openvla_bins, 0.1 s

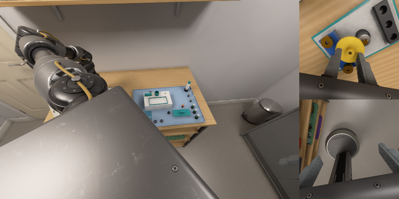R 409 210 267, 0 59 81, 62 63 -46, 110. L -408 -96 866, 0 59 81, -79 -50 36, 29. Base. Head 52 54. Camera 732, 0 -59 -81

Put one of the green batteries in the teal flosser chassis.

128 128 128 128 128 128 255 141 127 122 128 131 132 68 128 128 128 128 128
